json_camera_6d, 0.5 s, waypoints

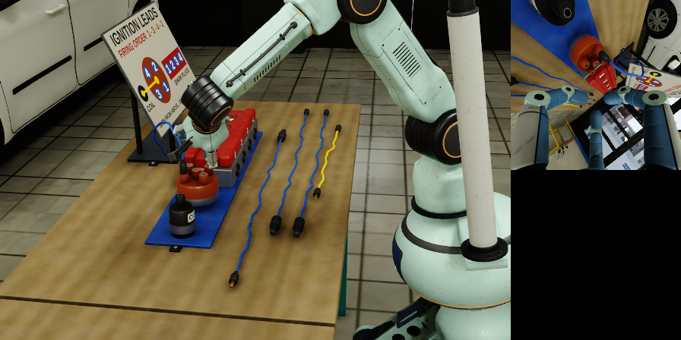R -110 -56 1487, -9 28 96, -28 -93 24, 27, tips 0 -21 133, 19 10 132, -18 11 132. Base. Camera 770, -3 -91 -42
{"arm": {"position": [-0.110, -0.056, 1.487], "rotation": [-0.956, 0.245, -0.162, -0.279, -0.929, 0.242], "gripper": 0.027, "thumb": [0.000, -0.021, 0.133], "index": [0.019, 0.010, 0.132], "middle": [-0.018, 0.011, 0.132]}, "base": [0.000, 0.000, 0.000]}

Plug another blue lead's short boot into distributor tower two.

{"arm": {"position": [-0.035, -0.054, 1.423], "rotation": [-0.986, 0.154, -0.065, -0.155, -0.693, 0.704], "gripper": 0.027, "thumb": [0.000, -0.021, 0.132], "index": [0.019, 0.011, 0.132], "middle": [-0.019, 0.011, 0.133]}, "base": [0.000, 0.000, 0.000]}
